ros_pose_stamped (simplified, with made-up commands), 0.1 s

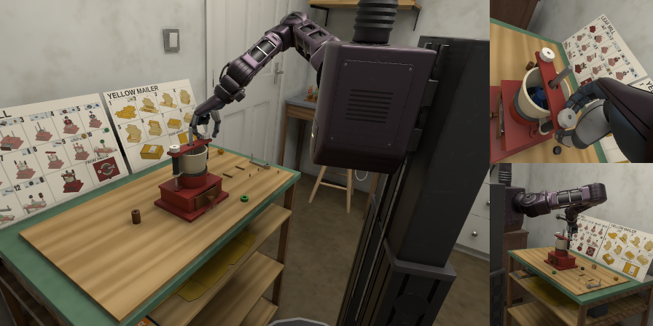R 422 -191 218, 0 0 -100, 94 34 0, 33, tips 13 16 104, 20 62 105, 5 62 105, -8 33 56, -18 33 49. Base. Camera 150 594 523, 17 -89 -43, -98 -21 5
pose: {position: {x: 0.4222, y: -0.1906, z: 0.2180}, orientation: {x: 0.574, y: 0.819, z: -0.002, w: 0.000}}
gripper: {position: 0.0331}
thumb: {thumb_x: 0.0125, thumb_y: 0.0164, thumb_z: 0.1043}
index: {index_x: 0.0196, index_y: 0.0624, index_z: 0.1048}
middle: {middle_x: 0.0052, middle_y: 0.0619, middle_z: 0.1050}
ring: {ring_x: -0.0085, ring_y: 0.0335, ring_z: 0.0555}
little: {little_x: -0.0181, little_y: 0.0333, little_z: 0.0495}
base: {forward: 0.0000, left: 0.0000, turn_left: 0.000}

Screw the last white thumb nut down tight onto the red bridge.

pose: {position: {x: 0.4237, y: -0.1910, z: 0.2188}, orientation: {x: 0.419, y: 0.908, z: -0.001, w: 0.000}}
gripper: {position: 0.0329}
thumb: {thumb_x: 0.0125, thumb_y: 0.0167, thumb_z: 0.1043}
index: {index_x: 0.0202, index_y: 0.0632, index_z: 0.1053}
little: {little_x: -0.0179, little_y: 0.0334, little_z: 0.0494}
base: {forward: 0.0000, left: 0.0001, turn_left: 0.000}
